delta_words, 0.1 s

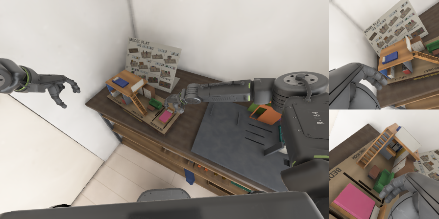R 37 534 418, -2 100 2, -77 -3 64, 43, tips 13 11 105, 20 67 105, 5 67 106, -8 33 56, -18 32 50. L -332 311 294, 0 100 0, -11 0 -99, 60, tips 13 -3 105, 20 -75 105, 5 -75 105, -8 -33 56, -18 -33 50. Base. Camera 639, 0 79 61, 100 0 0

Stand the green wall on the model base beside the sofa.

R right 70 up 22 away 5 tipnear 1 cw 10 close 20t500510500i500488500m500487500r500500500l500500500 L right 1 open 1t500500500i500500500m500501500r500500500l500500501 B500500500
